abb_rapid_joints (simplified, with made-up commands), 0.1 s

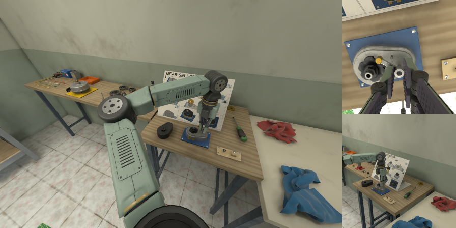R joints -35 104 77 107 73 98 -42, 658 -161 939, 0 0 -100, -54 -84 0, 12. Torso joints 615. Base. Camera 242 1 1356, 78 1 -62, 1 -100 0
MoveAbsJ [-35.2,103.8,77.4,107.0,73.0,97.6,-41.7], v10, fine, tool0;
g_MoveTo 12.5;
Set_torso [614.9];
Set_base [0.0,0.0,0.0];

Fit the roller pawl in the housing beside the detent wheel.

MoveAbsJ [-35.3,103.4,77.9,107.3,73.4,97.2,-41.7], v30, fine, tool0;
g_MoveTo 6.0;
